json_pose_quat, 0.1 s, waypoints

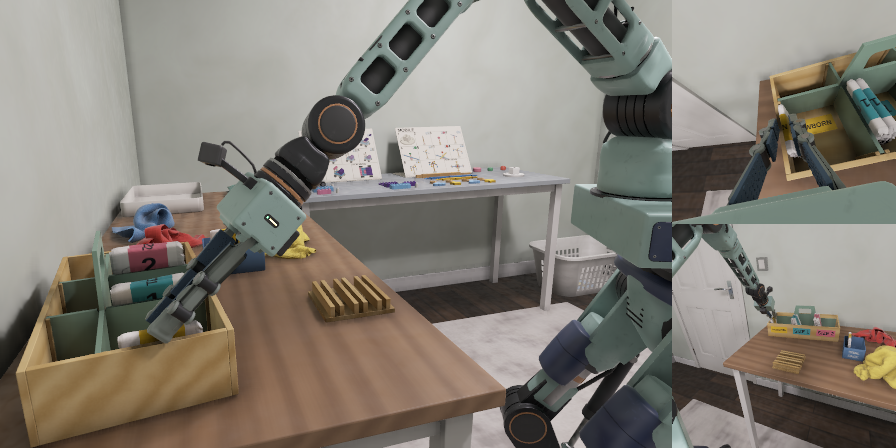R 689 393 111, 61 37 -70, 53 -85 1, 20. Base. Camera 442 838 328, 13 -96 -24, -99 -13 -2
{"arm": {"position": [0.689, 0.393, 0.111], "rotation": [0.100, -0.886, -0.254, -0.376], "gripper": 0.020}, "base": [0.000, 0.000, 0.000]}

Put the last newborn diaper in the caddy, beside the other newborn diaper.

{"arm": {"position": [0.690, 0.382, 0.143], "rotation": [0.101, -0.886, -0.251, -0.377], "gripper": 0.021}}
